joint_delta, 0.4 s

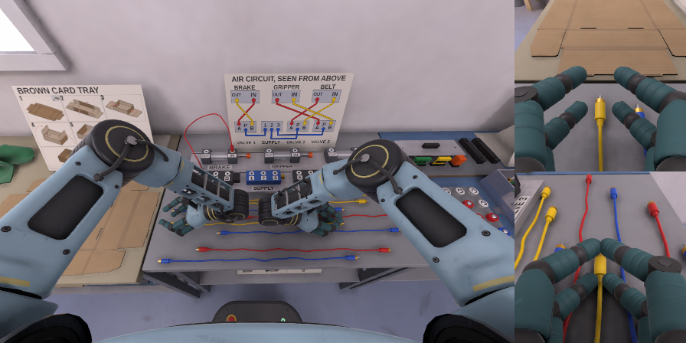R joints 78 0 -141 77 81 -108 -94, 385 -242 27, 2 -94 -34, -100 -2 0, 0, tips 19 -6 130, 19 7 130, -19 9 131, -19 -10 131. L joints 86 3 -143 86 -95 106 88, 381 263 57, -1 94 -34, 100 1 -1, 22, tips 19 19 131, 19 -19 131, -19 -20 131, -19 20 131. Torso joints 734. Base. Head 0 53. Camera 128 0 626, 60 0 -80, 0 -100 0

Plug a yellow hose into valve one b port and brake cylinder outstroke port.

R500500500499500501500500t500502500i500496498m500494497r500508497 L481493495477493493501490t500497499i500506498m500505498r500495498 B500500500 E501500
